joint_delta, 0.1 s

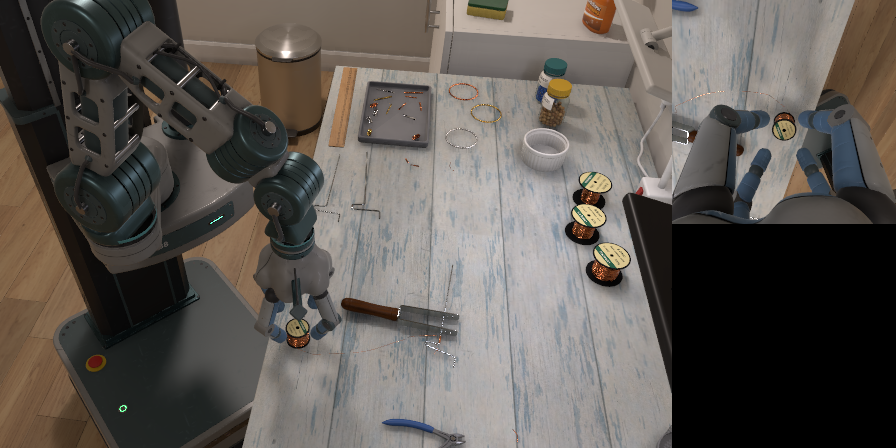R joints 27 -57 5 128 0 46 -163, 460 73 60, 0 0 -100, -97 -24 0, 58, tips 0 -39 158, 39 0 157, 0 39 158, -39 0 157. Torso joints 472. Camera 980 -258 869, -56 44 -71, 61 79 1

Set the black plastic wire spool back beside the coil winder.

R499500519509500473501492t500504500i496500500m500496500r503500500
